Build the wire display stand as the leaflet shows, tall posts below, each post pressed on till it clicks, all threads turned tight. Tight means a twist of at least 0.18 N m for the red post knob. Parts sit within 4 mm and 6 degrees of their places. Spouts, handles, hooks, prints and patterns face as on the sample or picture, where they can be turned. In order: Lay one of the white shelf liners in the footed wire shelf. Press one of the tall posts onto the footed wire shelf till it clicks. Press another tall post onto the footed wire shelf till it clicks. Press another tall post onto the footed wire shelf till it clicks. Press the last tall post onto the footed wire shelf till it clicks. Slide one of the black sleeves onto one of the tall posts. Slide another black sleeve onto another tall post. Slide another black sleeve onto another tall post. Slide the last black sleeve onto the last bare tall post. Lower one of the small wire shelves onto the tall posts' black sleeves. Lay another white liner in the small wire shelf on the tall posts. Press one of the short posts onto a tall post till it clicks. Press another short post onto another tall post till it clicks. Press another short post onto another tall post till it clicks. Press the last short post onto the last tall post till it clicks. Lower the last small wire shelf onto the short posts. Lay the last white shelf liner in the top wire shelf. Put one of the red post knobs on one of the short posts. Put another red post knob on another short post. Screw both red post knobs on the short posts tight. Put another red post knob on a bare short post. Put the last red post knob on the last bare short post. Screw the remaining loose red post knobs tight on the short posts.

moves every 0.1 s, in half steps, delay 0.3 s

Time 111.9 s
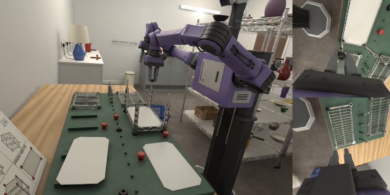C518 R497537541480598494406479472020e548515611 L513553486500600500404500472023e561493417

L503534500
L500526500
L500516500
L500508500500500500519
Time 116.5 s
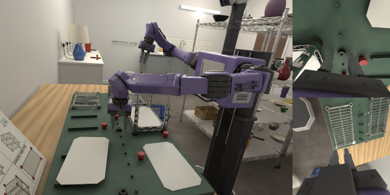C518 R497537541480598494406479472020e548515611 L480594424499598521400500498042e561530395

L500502500
hold
L500500500500498500460
L500500500500498500460
L500498500500500500470
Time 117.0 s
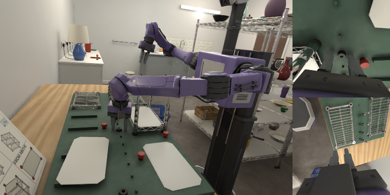C518 R497537541480598494406479472020e548515611 L480596425499598521400500498042e561531395

hold
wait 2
L500486500
L499470502
L491448509500498500500
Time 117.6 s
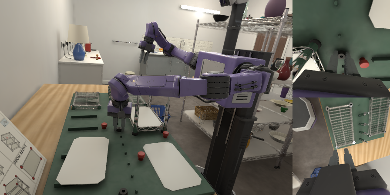C518 R497537541480598494406479472020e548515611 L480596425499598521400500498022e561531395

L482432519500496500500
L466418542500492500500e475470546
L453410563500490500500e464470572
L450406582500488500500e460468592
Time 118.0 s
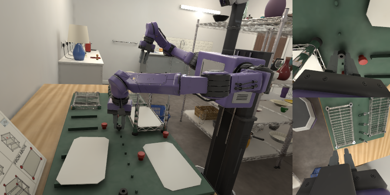C518 R497537541480598494406479472020e548515611 L479592425499598521400500497022e561529395

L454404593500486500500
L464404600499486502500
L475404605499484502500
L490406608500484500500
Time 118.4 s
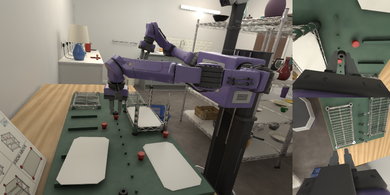C518 R497537541480598494406479472020e548515611 L473578433498598521400500493023e556524405

L503408610500484500500
L519412609500484500500
L533418609500486500500
L549428603500488500500e510456502
